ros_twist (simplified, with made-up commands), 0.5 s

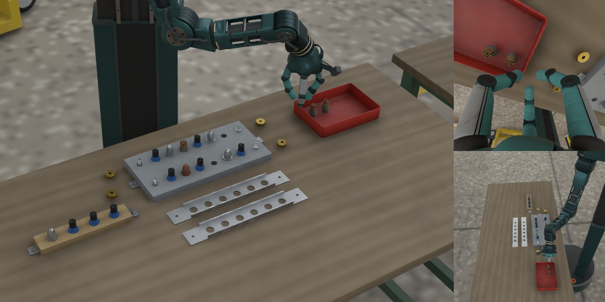R 139 439 80, -1 0 -100, 34 -94 -1, 27, tips 0 -22 152, 19 11 152, -19 11 152. Base. Camera 1784 60 1229, -77 9 -63, 8 100 4

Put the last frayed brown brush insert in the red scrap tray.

twist: {linear: {x: 0.095, y: -0.217, z: -0.001}, angular: {x: 0.00, y: -0.01, z: -0.29}}
gripper: {position: 0.027}
thumb: {thumb_x: 0.000, thumb_y: 0.000, thumb_z: 0.000}
index: {index_x: 0.000, index_y: 0.000, index_z: 0.000}
middle: {middle_x: 0.000, middle_y: 0.000, middle_z: 0.000}
cmd_vel: {linear: {x: 0.000, y: 0.000}, angular: {z: 0.000}}
